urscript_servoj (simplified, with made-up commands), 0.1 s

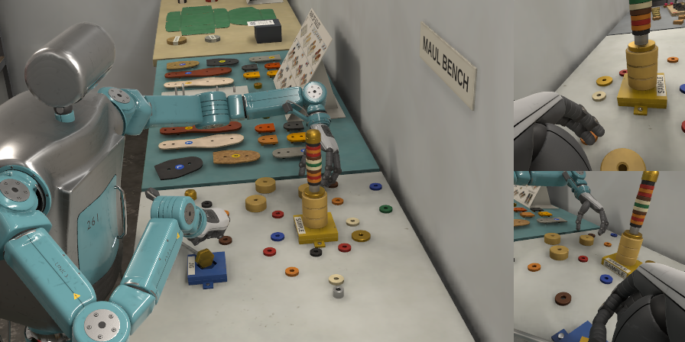R joints 67 32 -64 129 61 -63 52, 378 41 80, -33 40 -85, 72 70 5, 0, tips 17 40 106, 19 50 107, 7 46 61. L joints 71 56 -38 47 107 -91 -41, 549 438 51, -29 -41 -87, -81 58 0, 67, tips 15 -6 124, 21 -88 126, 4 -88 125. Torso joints 193. Base. Camera 844 -1277 902, -23 87 -43, 97 23 -5
right: servoj([1.1759, 0.5583, -1.1154, 2.2463, 1.0688, -1.0978, 0.9010])
right: rq_move(255)
right: set_thumb([0.017, 0.040, 0.106])
right: set_index([0.019, 0.050, 0.107])
right: set_middle([0.007, 0.046, 0.061])
left: servoj([1.2311, 0.9702, -0.6702, 0.8226, 1.8710, -1.5807, -0.7195])
left: rq_move(76)
left: set_thumb([0.015, -0.006, 0.124])
left: set_index([0.021, -0.088, 0.126])
left: set_middle([0.004, -0.088, 0.125])
set_torso([0.193])
set_base([0.000, 0.000, 0.0000])

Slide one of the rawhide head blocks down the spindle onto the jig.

right: servoj([1.1782, 0.5522, -1.1208, 2.2510, 1.0594, -1.1094, 0.9115])
right: set_thumb([0.018, 0.043, 0.102])
right: set_index([0.020, 0.048, 0.104])
right: set_middle([0.007, 0.046, 0.060])
left: rq_move(75)
left: set_thumb([0.015, -0.005, 0.124])
left: set_middle([0.004, -0.089, 0.125])
